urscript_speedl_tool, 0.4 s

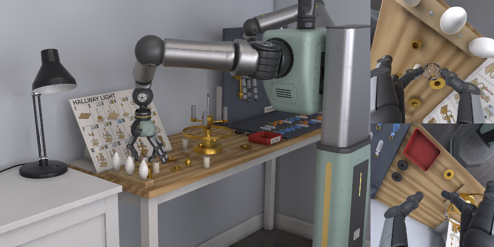R 274 416 2319, 0 100 1, 3 1 -100, 37, tips 0 -28 145, 23 103 129, 0 27 146, -23 102 129. L -157 567 1896, -1 100 0, -97 -1 24, 34, tips 0 27 144, 23 -85 142, 0 -25 146, -23 -81 144. Base. Camera 630, 0 23 97, 100 0 0

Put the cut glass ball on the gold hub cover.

speedl(in_tool([0.000, -0.001, 0.000, 0.00, 0.00, 0.00]), a=5) # right
rq_move(180) # right
set_thumb([0.000, 0.000, 0.000]) # right
set_index([0.000, 0.000, 0.000]) # right
set_middle([0.000, 0.000, 0.000]) # right
set_ring([0.000, 0.000, 0.000]) # right
speedl(in_tool([-0.192, -0.112, -0.186, 0.00, -0.01, 0.16]), a=5) # left
rq_move(216) # left
set_thumb([0.000, 0.000, 0.000]) # left
set_index([0.000, 0.009, 0.005]) # left
set_middle([0.000, 0.000, 0.000]) # left
set_ring([0.000, 0.000, 0.000]) # left
set_base([0.000, 0.000, 0.000])
